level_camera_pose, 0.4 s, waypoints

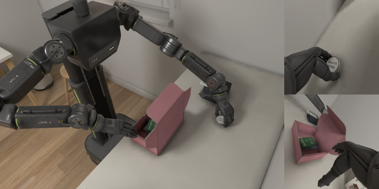R -145 703 480, 21 98 1, 98 -21 4, 81, tips 13 -15 101, 18 93 102, 3 94 103, -11 94 100, -24 93 83. L 311 852 637, 0 100 0, -41 0 91, 49, tips 14 -14 104, 18 -78 107, 3 -73 105, -10 -72 102, -23 -74 92. Base. Camera 1665, -7 71 70, 100 9 0
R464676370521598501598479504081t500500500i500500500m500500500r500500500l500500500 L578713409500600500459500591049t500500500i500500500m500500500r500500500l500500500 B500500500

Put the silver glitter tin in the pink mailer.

Rl501500500 L578692411500600500459500591035t498489498i500502500m501511499r500499500l500501500
